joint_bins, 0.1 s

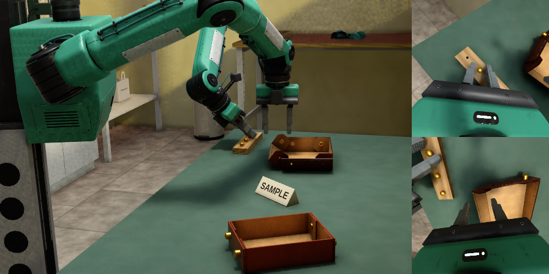R joints 115 10 -125 89 -62 64 164, 599 -9 75, -1 0 -100, 99 -17 -1, 51. L joints 109 20 -128 127 -129 82 135, 531 123 34, 64 23 -74, 34 -94 0, 25. Torso joints 570. Base. Camera 419 -1655 503, -1 97 -26, 100 0 -4

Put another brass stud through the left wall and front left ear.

128 128 128 128 128 128 128 117 128 128 128 128 128 128 128 0 128 128 128 128
